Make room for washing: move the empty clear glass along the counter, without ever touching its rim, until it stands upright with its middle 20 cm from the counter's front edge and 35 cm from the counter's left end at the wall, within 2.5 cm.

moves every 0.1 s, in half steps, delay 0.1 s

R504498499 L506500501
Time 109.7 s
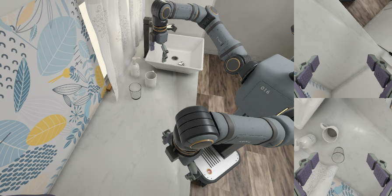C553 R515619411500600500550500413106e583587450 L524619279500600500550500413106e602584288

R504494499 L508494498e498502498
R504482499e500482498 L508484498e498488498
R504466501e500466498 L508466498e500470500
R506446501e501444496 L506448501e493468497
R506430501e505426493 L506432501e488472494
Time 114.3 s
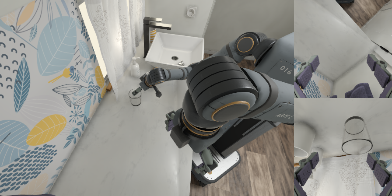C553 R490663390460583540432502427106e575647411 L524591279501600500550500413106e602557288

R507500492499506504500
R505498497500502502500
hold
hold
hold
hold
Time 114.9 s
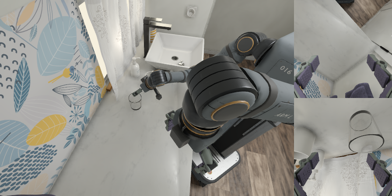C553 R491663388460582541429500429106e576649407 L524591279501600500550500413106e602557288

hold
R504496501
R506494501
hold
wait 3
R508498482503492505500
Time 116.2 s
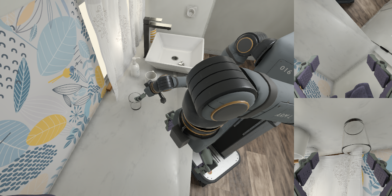C553 R493664380448577537441499419106e582653402 L524591279501600500550500413106e602557288

R478568476515456523500
R461576499513458522500
R448574514510470516500
R443566521
R449552520501492506500
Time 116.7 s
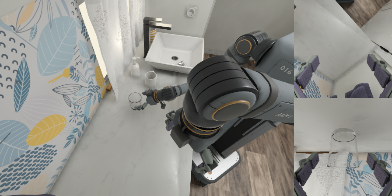C553 R487677377430566528463500407106e594658404 L524591279501600500550500413106e602557288

R460538515
R477522509
hold
hold
R500498502500500500460
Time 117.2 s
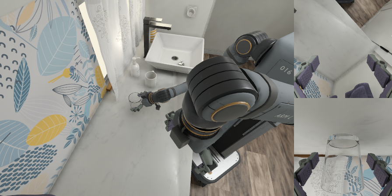C553 R481683379428564526465500406106e592657405 L524591279501600500550500413106e602557288

hold
hold
hold
hold
hold
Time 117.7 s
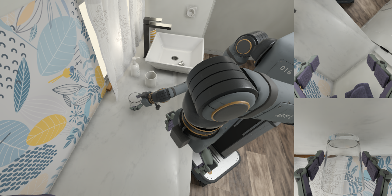C553 R481684379428564526466500406081e591657405 L524591279501600500550500413106e602557288

hold
hold
R502494500
R502482500
R502468500
R504450499
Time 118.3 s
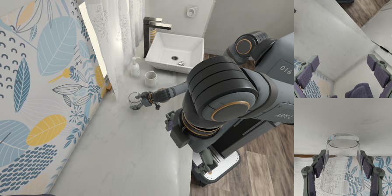C553 R481683379428565527465500406074e591657405 L524591279501600500550500413106e602557288

R504440499
R506446499
R504458499
hold
R502486500
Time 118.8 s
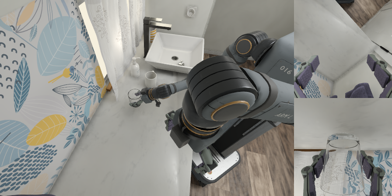C553 R481675379428565526466500406074e589656407 L524591279501600500550500413106e602557288

hold
hold
hold
R507494484500492500500
R511496469500484500500
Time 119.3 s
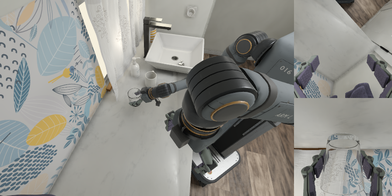C553 R481673379428564526466500406074e588655407 L524591279501600500550500413106e602557288

R516496445500474500500
R521496428500466502500
R524494413500458502500
R525496402500452500500
R526494396498448500500
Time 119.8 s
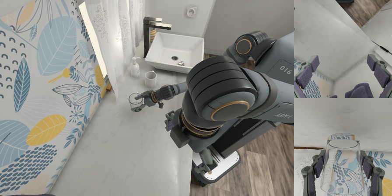C553 R483673368424564512484501401074e592657404 L524591279501600500550500413106e602557288

R527496393498448500500
R529496391498446500500
R531496391500446500500
R531496391500446500500
R530494389498446500500
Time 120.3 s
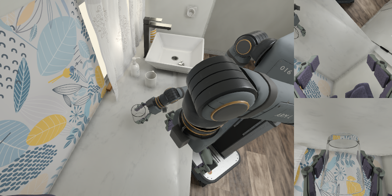C553 R488673347425565486519500402074e596660398 L524591279501600500550500413106e602557288

R530496389498446500500
R529494391498446500500
R531494391500446500500
R531496391500446500500
R531496391500446500500
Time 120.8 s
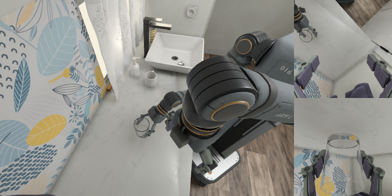C553 R493674326434565461551500414074e597661390 L524591279501600500550500413106e602557288

R531496391498446500500
R533494390498446500500
R533496392498446500500
R533498392498446500500
R532502395500446500500
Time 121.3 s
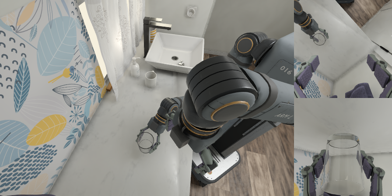C553 R498674306452564441578500437074e594659379 L524591279501600500550500413106e602557288

R530512403500448500500
R528520414500454500500
R523536438500466500500
R516544460
R510540479
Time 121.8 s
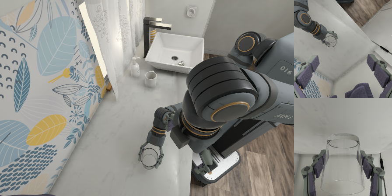C553 R502678289471564429593501463074e589655370 L524591278501600500550500413106e602557288

R507528492
R503516497
R504510501
hold
hold
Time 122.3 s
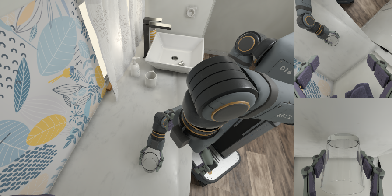C553 R503683287473564428594500465074e588655369 L524591279501600500550500413106e602557288

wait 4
R502498502
hold
hold
R502500502500500500532
hold
hold
hold
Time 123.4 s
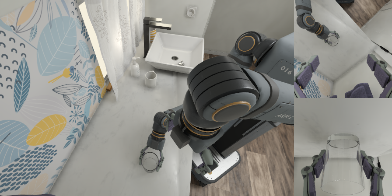C553 R503684287473565428594500465077e588655369 L524591279501600500550500413106e602557288

hold
hold
hold
hold
R506490507
R511478522
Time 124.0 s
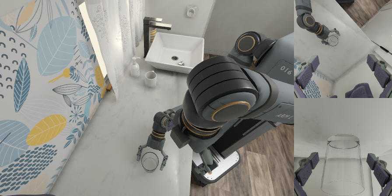C553 R503684287473564428594500465106e588655369 L524591279501600500550500413106e602557288

R518458543
R527438568
R533422585
R537414594
R536416588
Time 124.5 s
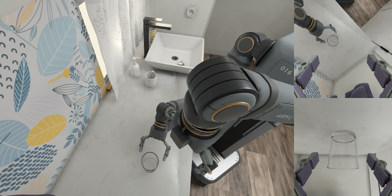C553 R507675297473564428594500465106e591657376 L524591279501600500550500413106e602557288

R532428577
R525444558
R519462539
R513476522
hold
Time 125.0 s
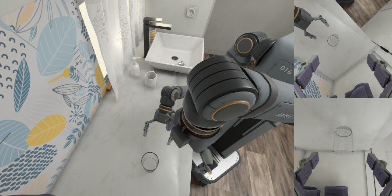C553 R511663310473564428594500465106e590658391 L524591279501600500550500413106e602557288

hold
hold
hold
hold
hold
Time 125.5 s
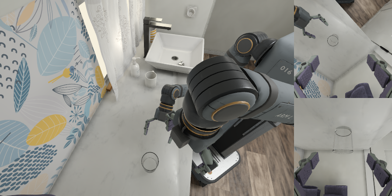C553 R512662311473564428594500465106e590658392 L524591279501600500550500413106e602557288

hold
hold
hold
hold
hold
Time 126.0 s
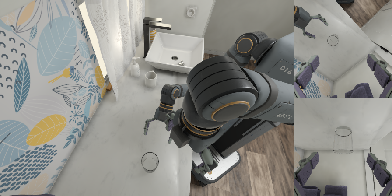C553 R512662311473564428594500465106e590658393 L524591279501600500550500413106e602557288

done
